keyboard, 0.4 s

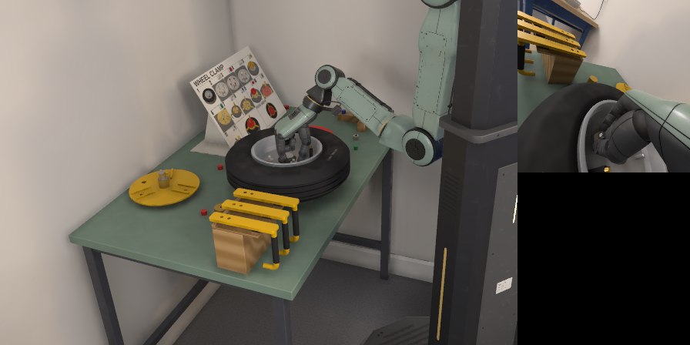R 39 798 1545, 0 100 0, -98 0 -18, 8, tips 20 37 149, 21 75 150, 9 54 83, -14 51 75. Base. Camera 1647, -4 47 88, 100 8 0

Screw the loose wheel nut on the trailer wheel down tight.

> x5 thumb -17 7 0 index 15 -6 0
